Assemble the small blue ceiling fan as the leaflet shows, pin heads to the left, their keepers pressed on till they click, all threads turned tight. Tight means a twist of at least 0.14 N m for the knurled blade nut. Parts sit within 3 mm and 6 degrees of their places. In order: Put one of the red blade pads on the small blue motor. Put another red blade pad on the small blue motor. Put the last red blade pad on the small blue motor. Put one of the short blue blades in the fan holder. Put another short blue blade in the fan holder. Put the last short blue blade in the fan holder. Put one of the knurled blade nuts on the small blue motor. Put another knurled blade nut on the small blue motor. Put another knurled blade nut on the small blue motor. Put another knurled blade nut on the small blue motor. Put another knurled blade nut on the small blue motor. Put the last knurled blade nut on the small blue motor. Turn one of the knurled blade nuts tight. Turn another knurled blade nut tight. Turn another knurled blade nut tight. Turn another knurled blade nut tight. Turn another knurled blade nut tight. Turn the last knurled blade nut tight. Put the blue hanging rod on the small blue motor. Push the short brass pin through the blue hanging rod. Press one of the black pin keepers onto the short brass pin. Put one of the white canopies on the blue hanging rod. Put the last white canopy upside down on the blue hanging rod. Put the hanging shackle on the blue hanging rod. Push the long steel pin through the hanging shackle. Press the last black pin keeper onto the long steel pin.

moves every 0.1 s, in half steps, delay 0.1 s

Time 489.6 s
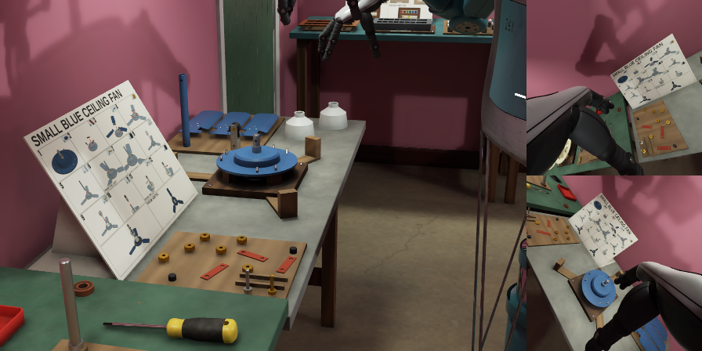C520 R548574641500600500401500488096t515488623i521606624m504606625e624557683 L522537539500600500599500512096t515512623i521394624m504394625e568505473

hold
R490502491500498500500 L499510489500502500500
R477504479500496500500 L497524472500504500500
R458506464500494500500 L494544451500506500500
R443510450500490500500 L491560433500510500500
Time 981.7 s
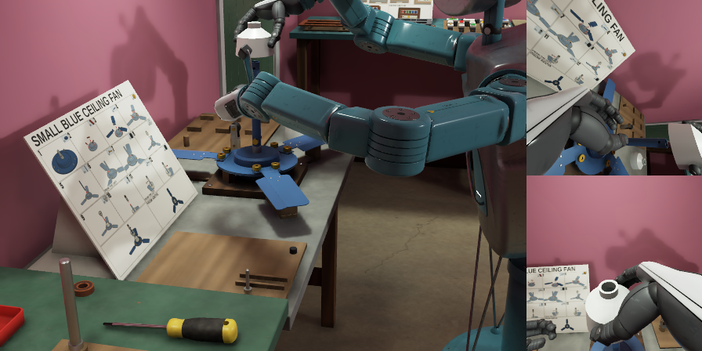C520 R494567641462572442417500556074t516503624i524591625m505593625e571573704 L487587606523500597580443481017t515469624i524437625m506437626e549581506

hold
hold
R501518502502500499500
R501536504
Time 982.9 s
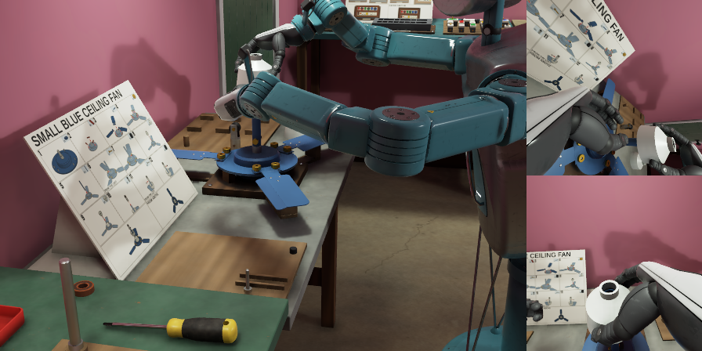C520 R494584642462573443417500555074t515503624i524591625m506593626e572583708 L487587606523500597580443481017t515469624i524437625m506437626e549581506

R500510500
R500510500
hold
hold
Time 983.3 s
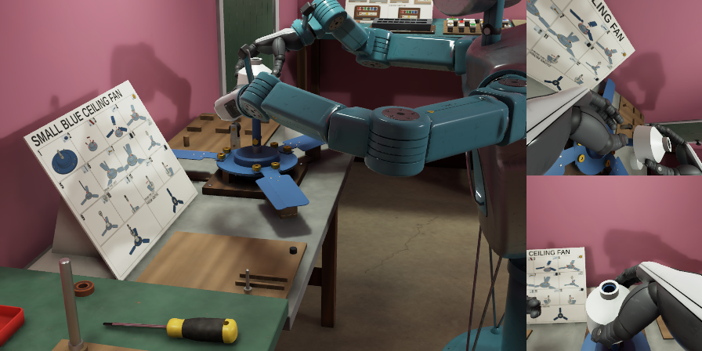C520 R494586642462573443417500555074t515503624i524591625m506593626e572584709 L487587606523500597580443481017t515469624i524437625m506437626e549581506

hold
R500520500
R500542500
R500558500t502518500m501492499
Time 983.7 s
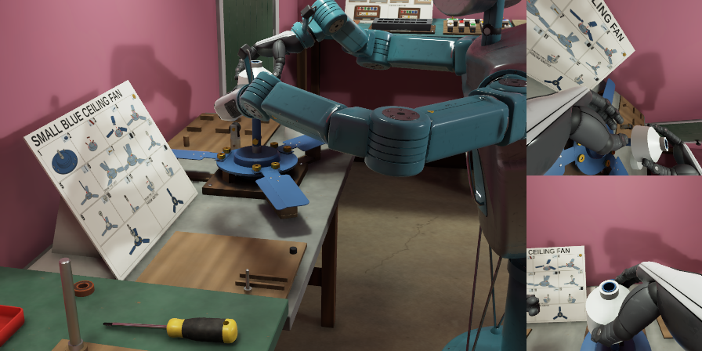C520 R494590642462573443417500555074t515503624i524591625m506593626e573587709 L487587606523500597580443481017t515469624i524437625m506437626e549581506

R500562500
R500564500e510532509
R500566500e511530507
R500566500e511532505
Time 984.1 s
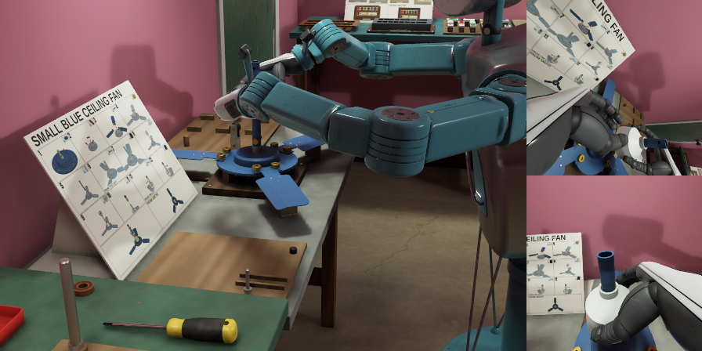C520 R494604642462573443417499555074t515503624i524591625m507593625e575594711 L487587606523500597580443481017t515469624i524437625m506437626e549581506

R500566500
R500562500
R500558500
R500546500
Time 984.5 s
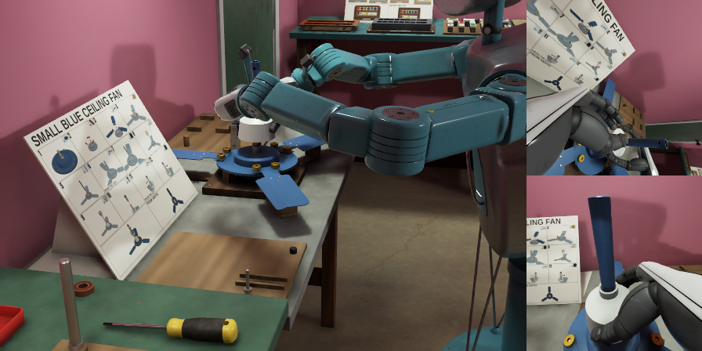C520 R494617642462573443417500555074t515503624i524591625m507593625e577601711 L487587606523500597580443481017t515469624i524437625m506437626e549581506

R500534500
R500524500
R500520500
hold
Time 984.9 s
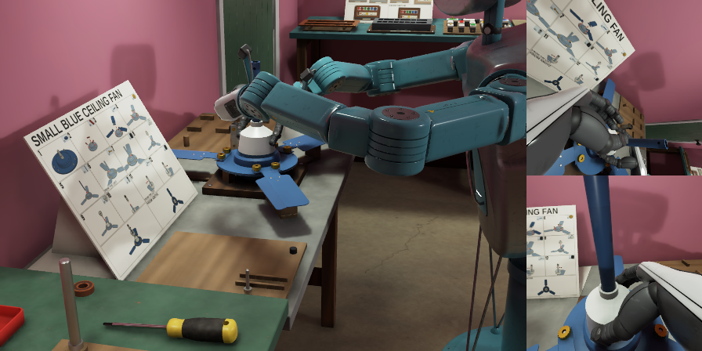C520 R494623642462573443417500555074t515503624i524591625m507593625e578605711 L487587606523500597580443481017t515469624i524437625m506437626e549581506

R500504500
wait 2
Rt500509500i499496500m500496500
R500500500t499500500i500499500m500500501
Rt500499500i500501500m500501500
Rt500499500i500501500m500501500
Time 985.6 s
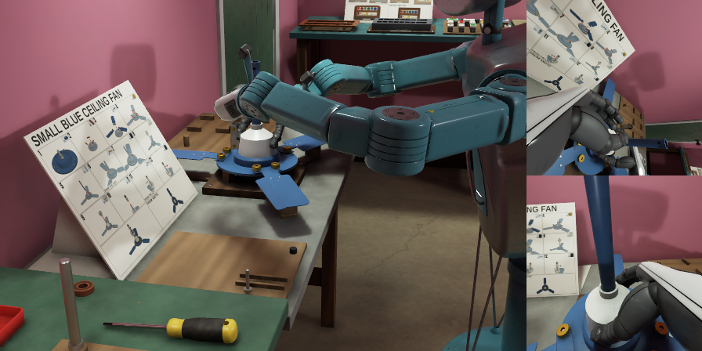C520 R494624642462573443417500555077t515501624i524592625m507594626e578605711 L487587606523500597580443481017t515469624i524437625m506437626e549581506

Rt500498500i500502500m500502499
Rt500498500i500503500m500503500
Rt500492500i500509500m500508500
Rt500488499i500509500m500510500
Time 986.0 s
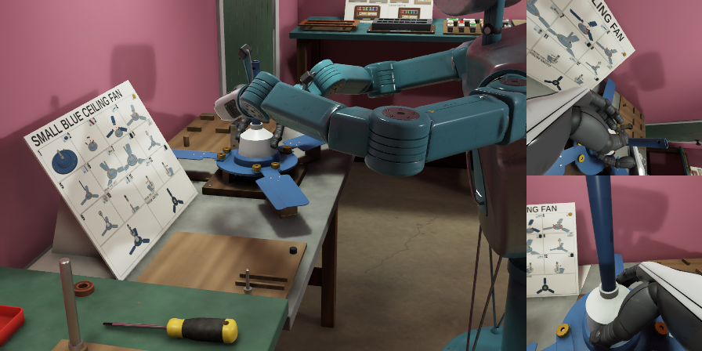C520 R494624642462573443417500555086t515497624i524597625m507599625e578605711 L487587606523500597580443481017t515469624i524437625m506437626e549581506

Ri499506500
Ri499504499
hold
hold
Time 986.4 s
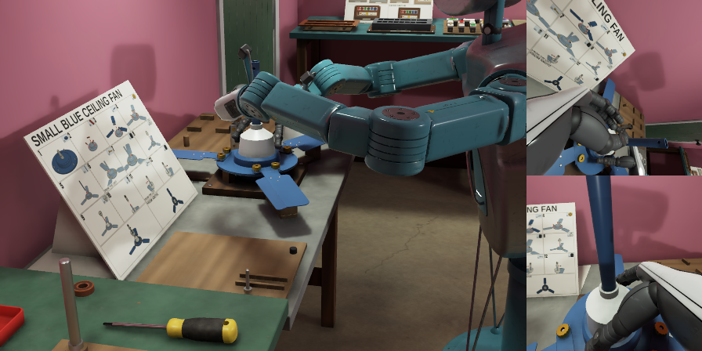C520 R494624642462573443417500555096t515488623i523605624m507606625e578605711 L487587606523500597580443481017t515469624i524437625m506437626e549581506

R504492507
R512478518e506482518
R522462533
R530454549
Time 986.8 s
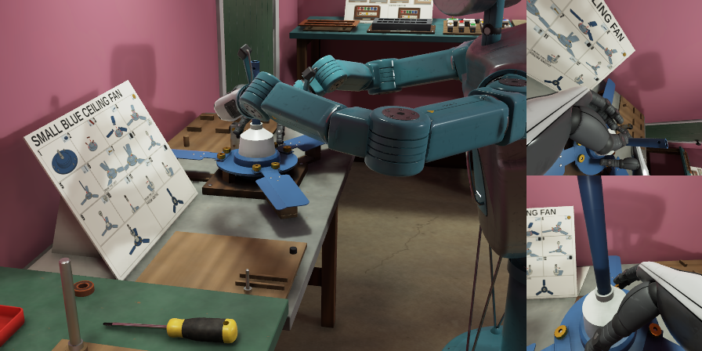C520 R496620646462573443417499556096t515488623i523606624m507606625e580603715 L487587606523500597580443481017t515469624i524437625m506437626e549581506

R536464567495500503500
R538490584490500506500e573500569
R537512595487500509500e593508572
R536522597485500510500e602510567
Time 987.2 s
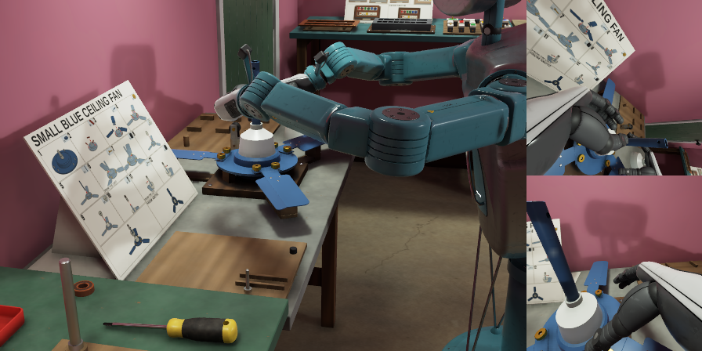C520 R504616663458568439417499556096t515488623i523606624m507606625e594602729 L487587606523500597580443481017t515469624i524437625m506437626e549581506

R536526597485500510500e604506559
R536528599485498509500
R536528599485498509500
R536528599485500510500
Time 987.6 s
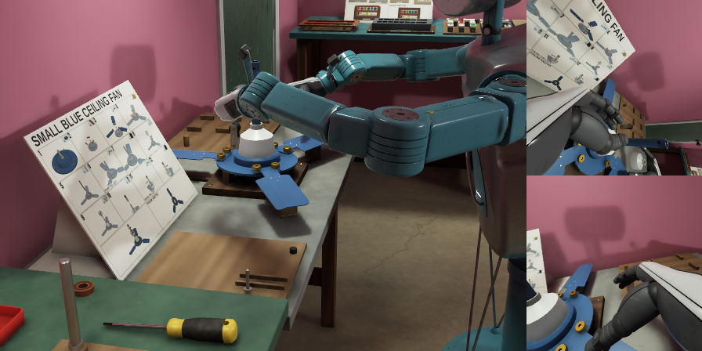C520 R511621683455557432417500555096t515488623i523606624m507606625e616602740 L487587606523500597580443481017t515469624i524437625m506437626e549581506

R536528599485500510500
R534530596483500510500
R528524580485500509500
R518512550
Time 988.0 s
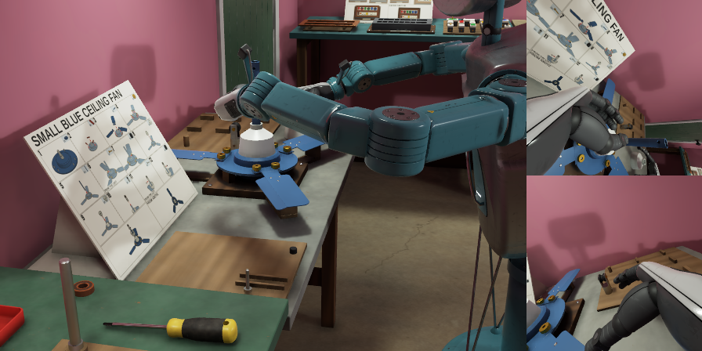C520 R518627703451546426417500555096t515488623i523606624m507606625e631597744 L487587606523500597580443481017t515469624i524437625m506437626e549581506

R509506527497500503500
R507506520498500501500
R507506520496500501500
R509506521
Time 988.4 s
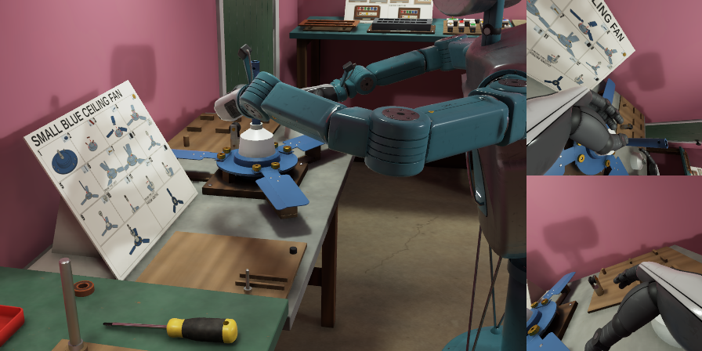C520 R520628708450543425417500555096t515488623i523606624m507606625e634594744 L487587606523500597580443481017t515469624i524437625m506437626e549581506

R509508521497500503500
R507506520497500503500
R506508522496500501500e513516497
R508508525495498503500e516526496
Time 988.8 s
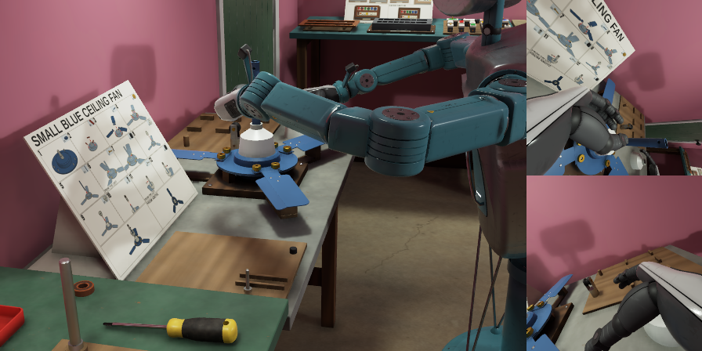C520 R521629713449541424417500556096t515488623i523606624m507606625e636594744 L487587606523500597580443481017t515469624i524437625m506437626e549581506

R512510532495498505500
R514512541495500505500
R517512546493500504500
R518512550492500506500
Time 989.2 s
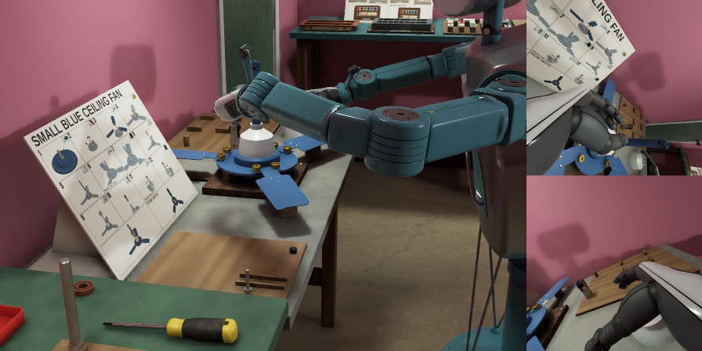C520 R524631721448536422417500556096t515488623i523606624m507606625e640601743 L487587606523500597580443481017t515469624i524437625m506437626e549581506

R524518566490500508500e517554482
R529524584487500509500e514572473
R532526589487500509500e502574469
R529526578487500509500e489564470
